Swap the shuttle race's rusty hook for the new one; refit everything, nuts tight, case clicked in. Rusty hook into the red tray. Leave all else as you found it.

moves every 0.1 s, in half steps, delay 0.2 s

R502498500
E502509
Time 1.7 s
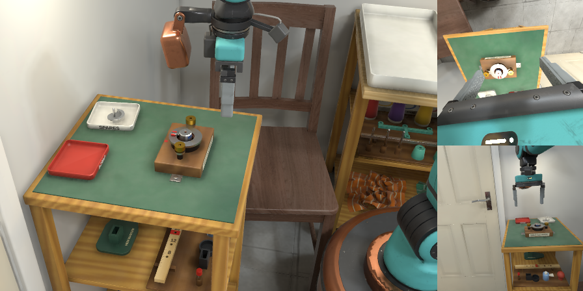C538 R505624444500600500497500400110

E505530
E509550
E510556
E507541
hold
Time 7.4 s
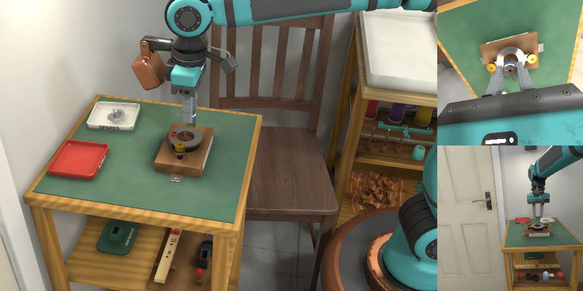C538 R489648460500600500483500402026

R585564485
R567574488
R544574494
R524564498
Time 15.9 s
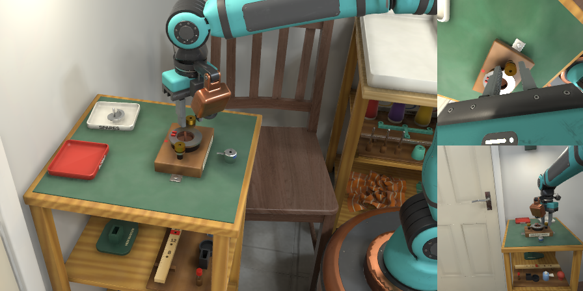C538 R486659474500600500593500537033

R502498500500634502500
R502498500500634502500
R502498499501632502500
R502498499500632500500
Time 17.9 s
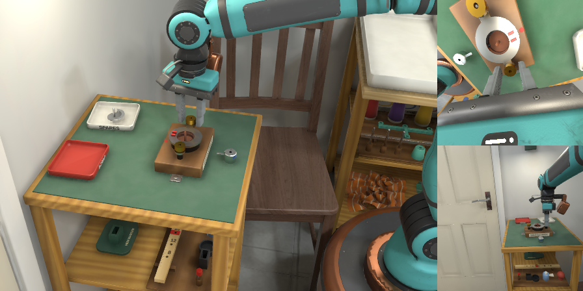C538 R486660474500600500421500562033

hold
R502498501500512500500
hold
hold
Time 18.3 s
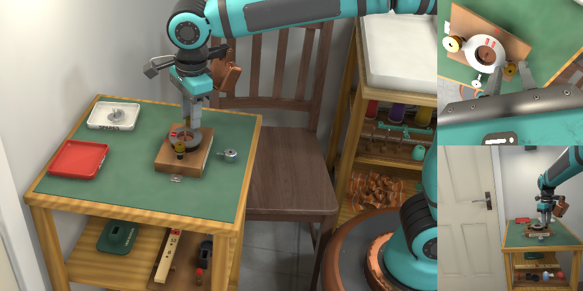C538 R487660474500600500450500587033

R501498498500480500467
R501498498500454500500
R501498498500418500500
R503498500500390500500
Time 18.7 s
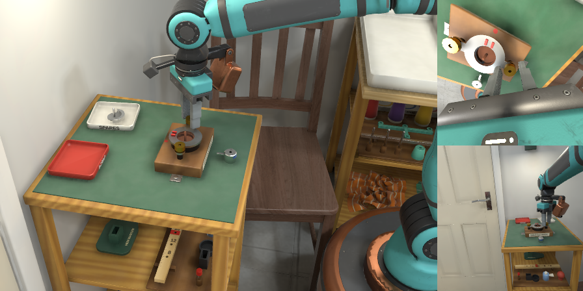C538 R486660474500600500446500584023

R503498500500374500500
R503498500500368500500
R502498499500366500500
R502498500500366500500
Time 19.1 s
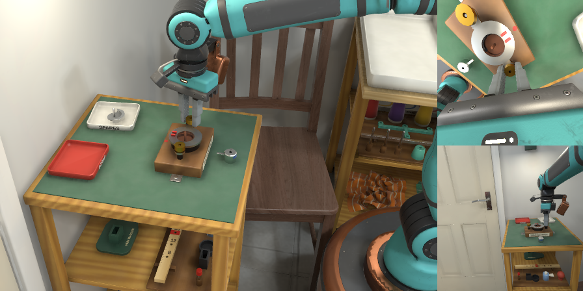C538 R486659473500600500406500534020

R502498500500366500500
R500498500500366500500
R500498500500366500500
R500496500500366500500
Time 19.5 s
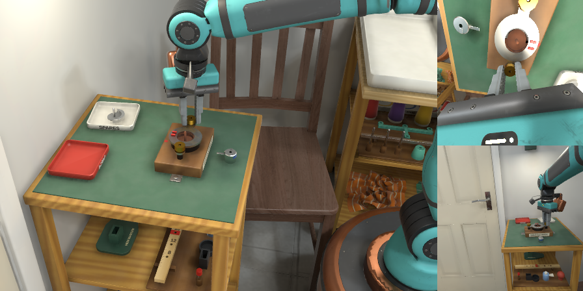C538 R487659473500600500411500454020

R500496500500366500500
R500496500500366500500
R500496500500366500500
R500496500500366500500
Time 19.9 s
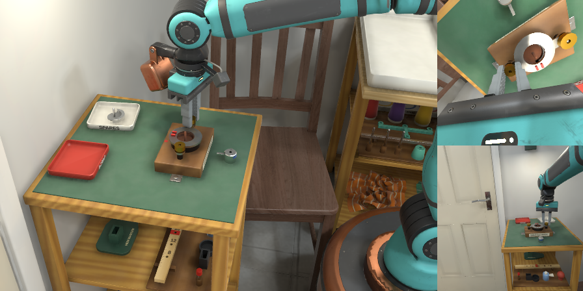C538 R487659474500600500483500402020

R500496500500366500500
R500496500500366500500
R500496500500368500500
R501496498500368500500
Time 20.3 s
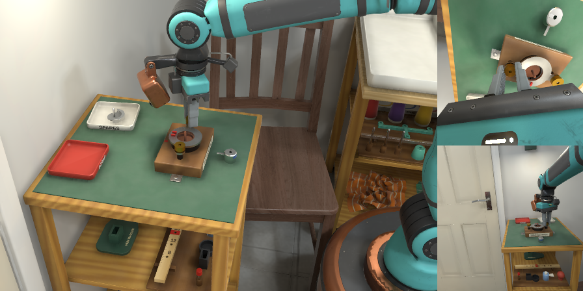C538 R487659474500600500551500414020

R501496499500366500500
R501496497500366500500
R501496497500366500500
R502496498500366500500
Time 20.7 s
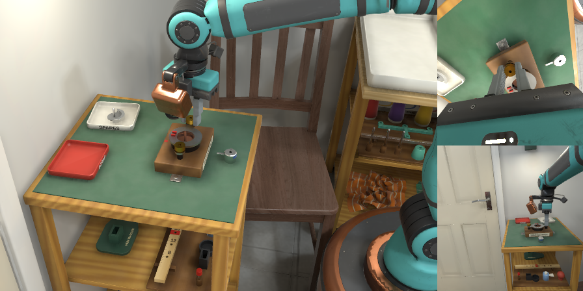C538 R487659474500600500598500479020

R500496498500366500500
R501496498500366500500
R501496498500366500500
R501496498500374500500
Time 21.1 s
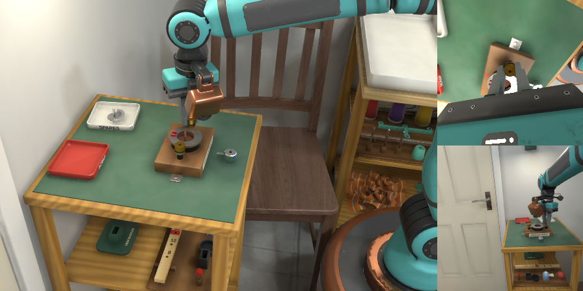C538 R486659474500600500576500565020

R502496499500412500500
R502496499500456500500
hold
R502496499500498500500
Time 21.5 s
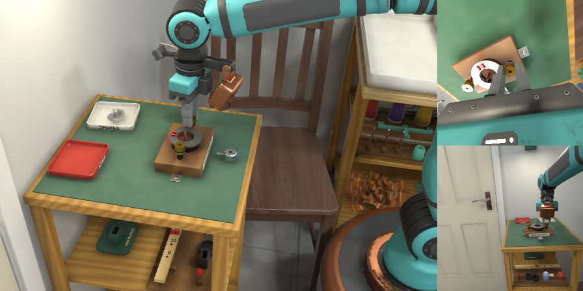C538 R486659474500600500529500596020

hold
R502496499500502500513
R502496499500520500500
R502498499500544500500
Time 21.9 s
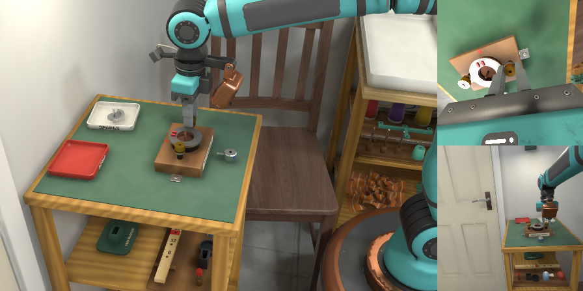C538 R486659474500600500528500596033

R502498499500580500500
R502498499500608500500
R502498499500626500500
R503498500500632500500
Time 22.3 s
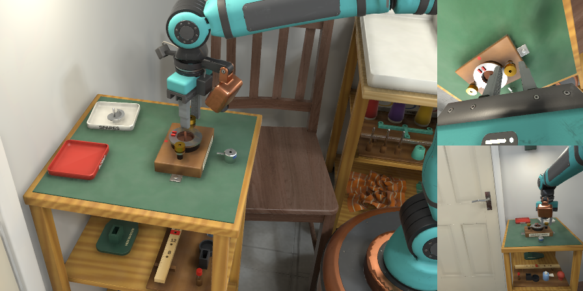C538 R486659474500600500563500578033

R503498500500634500500
R503498499500634500500
R502498499499634502500
R502498500500634502500
